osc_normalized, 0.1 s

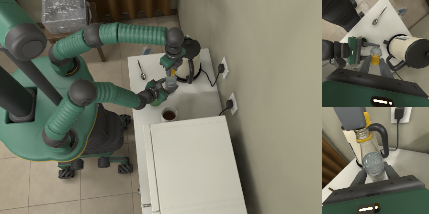R 584 72 113, 64 56 -53, 66 -75 0, 57. L 581 68 251, 0 0 -100, 79 62 0, 30. Base. Camera 479 -532 1358, 3 36 -93, 100 -8 0

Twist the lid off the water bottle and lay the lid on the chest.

[0.000, 0.000, 0.000, 0.000, 0.000, 0.000, 0.07, 0.000, 0.000, 0.000, 0.000, 0.000, 0.000, 1.00, 0.000, 0.000, 0.000]
